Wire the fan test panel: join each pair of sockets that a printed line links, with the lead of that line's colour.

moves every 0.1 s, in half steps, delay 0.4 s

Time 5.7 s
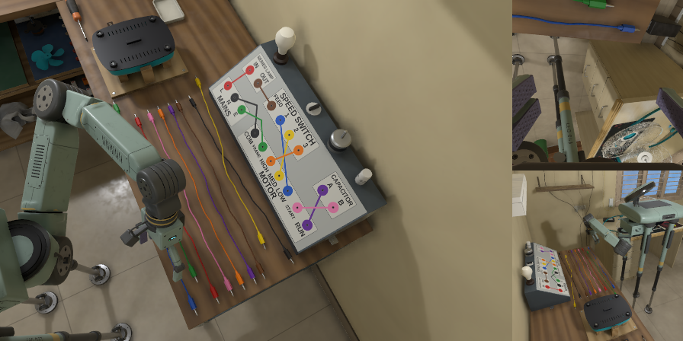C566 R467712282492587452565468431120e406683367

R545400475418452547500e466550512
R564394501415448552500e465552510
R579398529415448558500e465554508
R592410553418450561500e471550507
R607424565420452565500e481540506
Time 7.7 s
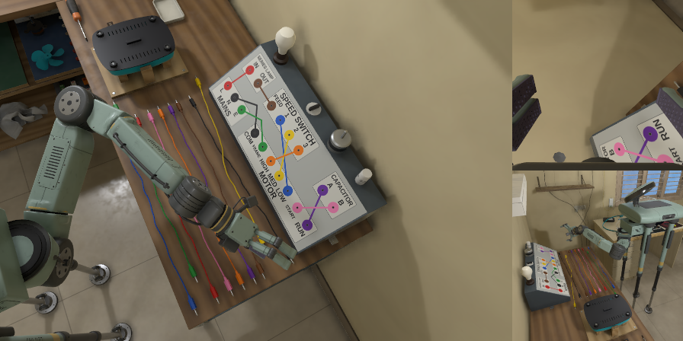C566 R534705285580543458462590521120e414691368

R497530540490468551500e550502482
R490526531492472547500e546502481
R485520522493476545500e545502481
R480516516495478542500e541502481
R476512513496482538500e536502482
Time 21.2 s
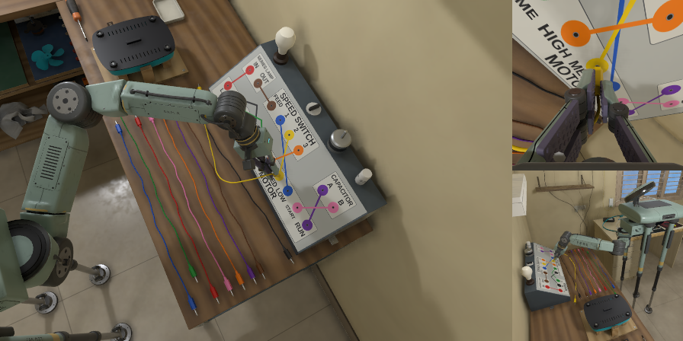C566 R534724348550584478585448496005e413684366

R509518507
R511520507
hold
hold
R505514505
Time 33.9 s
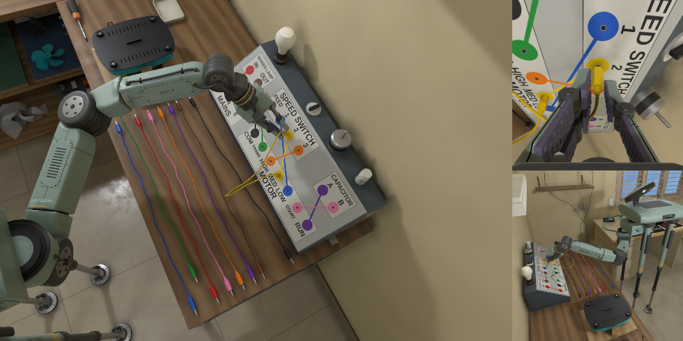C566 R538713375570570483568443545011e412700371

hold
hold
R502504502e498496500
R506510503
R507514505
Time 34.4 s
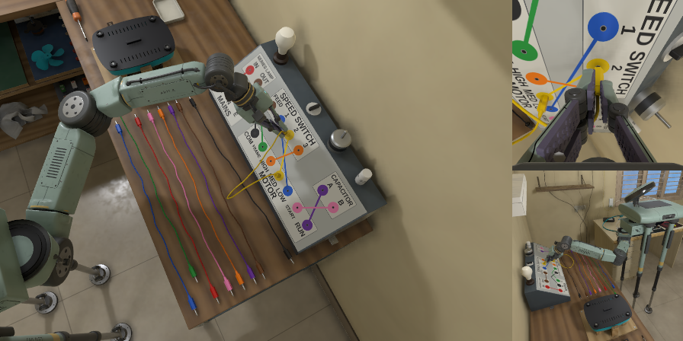C566 R538713375570570483568443545005e412701371

R509518505
R511520505
R511520505
R509518505
R511520505
hold
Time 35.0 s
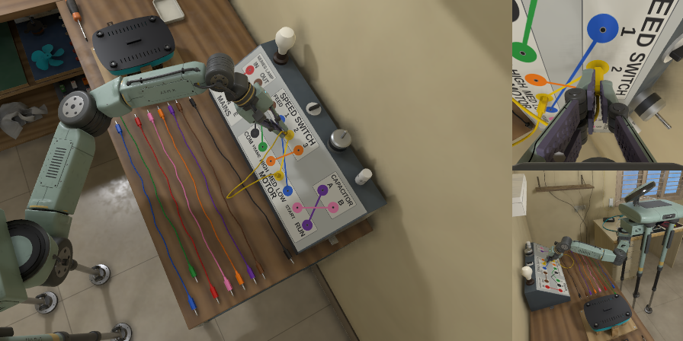C566 R539713376570569482568442545005e412701371

hold
R506514503
R502508500
R500504500
R498500500
hold
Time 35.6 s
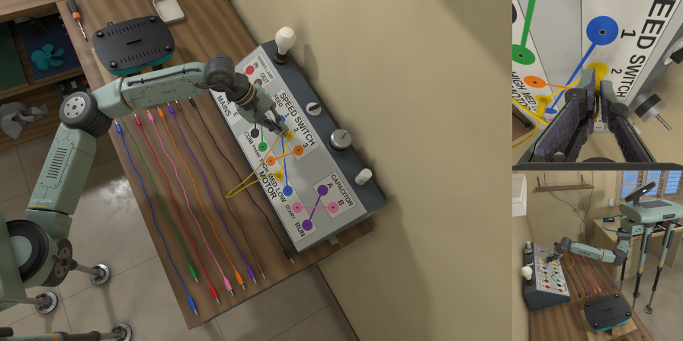C566 R539714376570569482568442545005e413701371

hold
R498500498500500500512
hold
hold
hold
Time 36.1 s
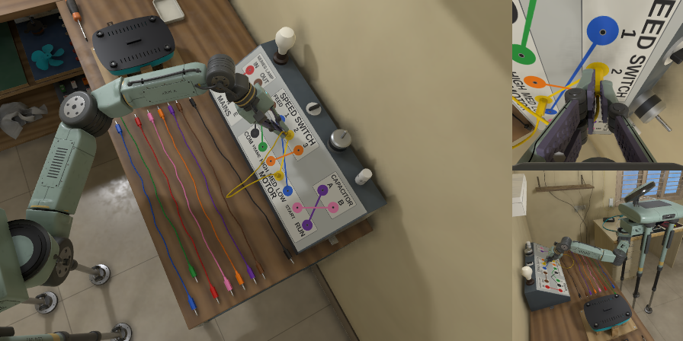C566 R539714376570569483568442545005e412701371

hold
hold
R490488503
R473470507
R450448512500500500503e464474500
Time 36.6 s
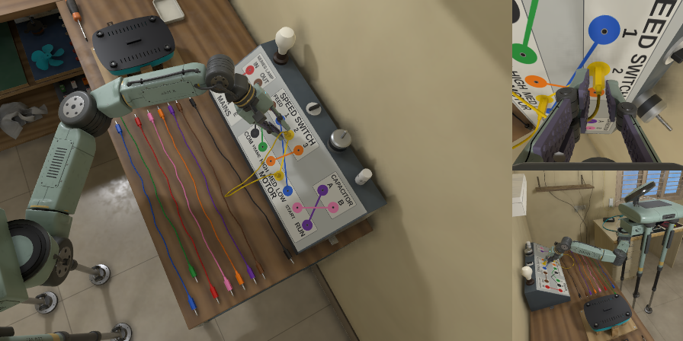C566 R539714376570569483568442545018e412701371

R434434514e454466499
R415440520504498515500
R398470528512494538500
R387498535516490550500
R376516542518488554500
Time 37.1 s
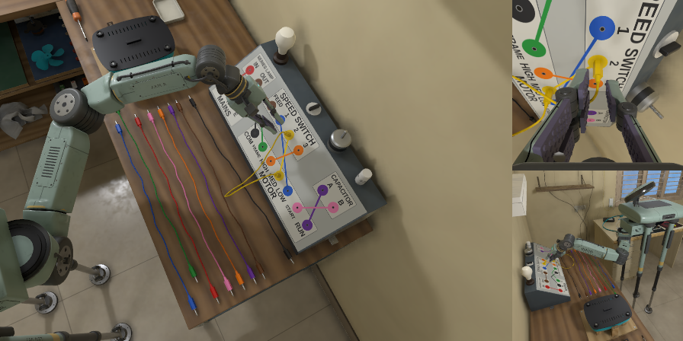C566 R532706378570569483568442545020e408698371

R375526552518488552500e474460485
R380536560518490552500e483476490
R391546572518490552500e495478491
R408554584520488551500e509482493
R423562592520488549500e523488495
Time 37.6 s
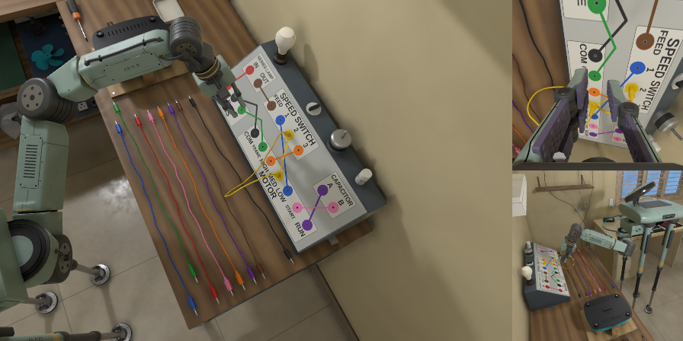C566 R503702386543590497581463545021e398684367

R441568588519490545500e532500500
R455572577514492534500e526512505
R469574559510496519500e509524509
R480570536e495528511
R490562517e491528511
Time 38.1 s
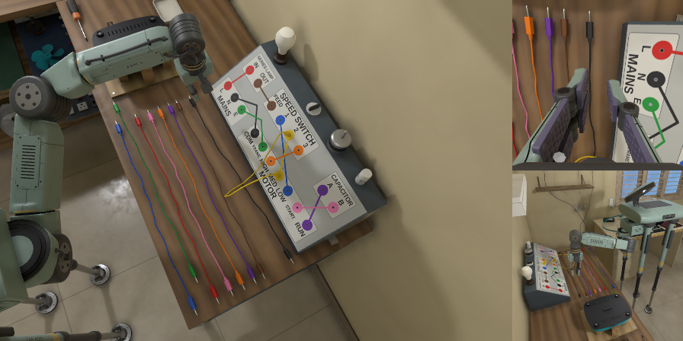C566 R480713404504599514586490549021e396679366

R497544506e493518507
R500522502
hold
hold
R502516500500504500500
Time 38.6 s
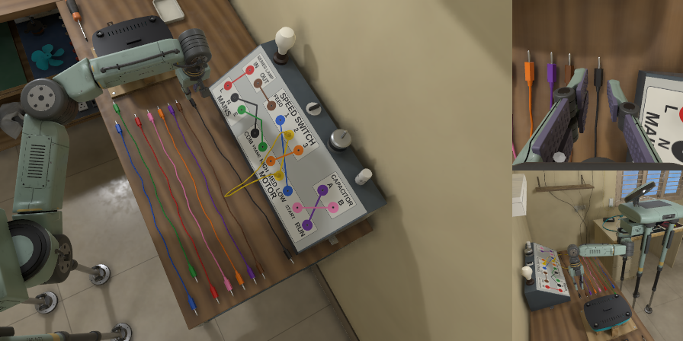C566 R472733418488597520585500552021e398684368

R502534500500508500500
R502544498
R502542498
R502536498500502500500
R500530500
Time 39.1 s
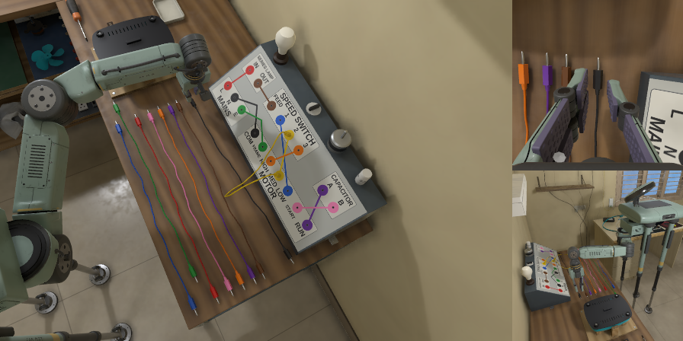C566 R472737418488597521586500550021e398686368

R500524500
R500516500
R500510500
hold
R500502500500500500488
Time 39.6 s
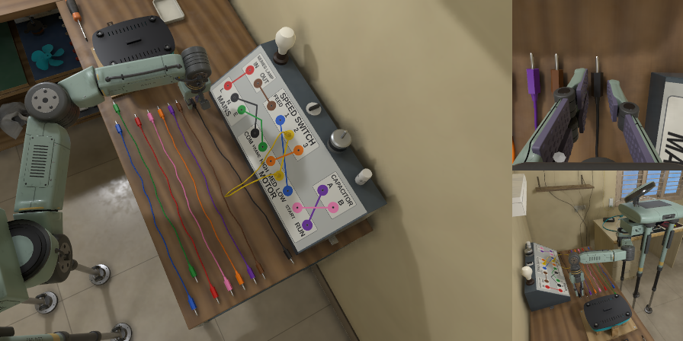C566 R473746418488597521588500548021e396691370

hold
hold
hold
hold
hold
hold
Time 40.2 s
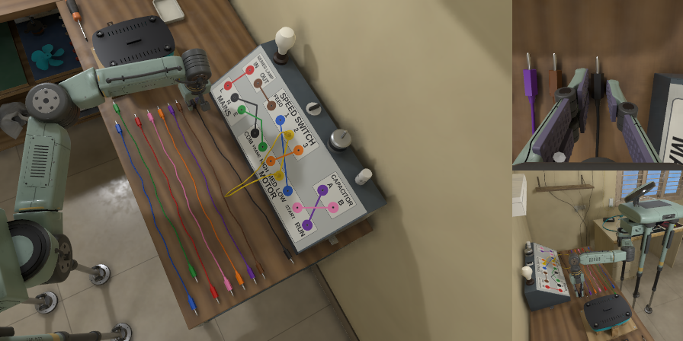C566 R473748417488597521588500548016e396693370

R502502500500500500490
hold
hold
R500502500
hold
hold
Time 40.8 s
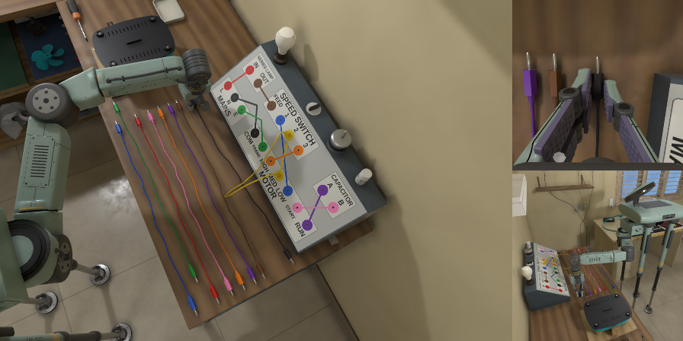C566 R473748418488597521588500548013e396693370

R500474500e503480494
R502444496e505466491
R506414485498500498500e507460489
R510402469493504495500e504458486
R518402448478514485500
R523412428465524476500
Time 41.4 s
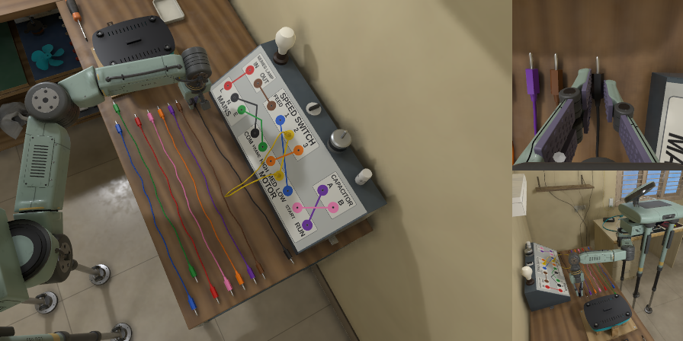C566 R473744418488597521588500548013e397691370

R525430420457528469500
R527446421458528467500e483522506
R533460423458528463500e487532511
R541468428458528461500
R550476435460528459500
